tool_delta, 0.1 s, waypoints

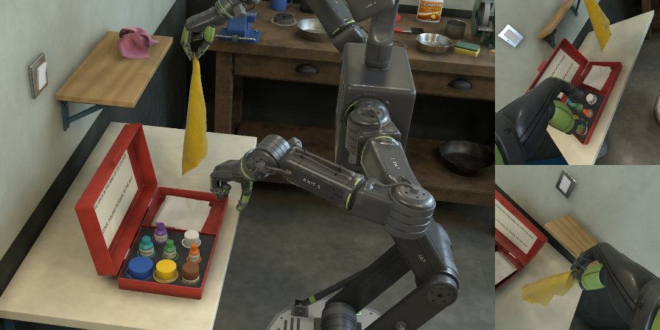R -105 744 1729, -14 99 -2, -99 -14 -7, 0, tips 17 45 122, 23 57 125, 6 53 124, -10 43 56, -22 42 51. L 6 911 1296, -7 100 6, 71 10 -70, 40, tips 15 -19 124, 24 -74 125, 6 -75 125, -10 -40 66, -22 -39 60. Base. Camera 1965, 3 53 85, 100 -5 0

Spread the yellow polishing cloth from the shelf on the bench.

R500500498501498516500t501514494i499490497m499493496r500500500l501499500 L501500500500501500500t500500500i500500500m500501500r500500500l500500500 B500500500
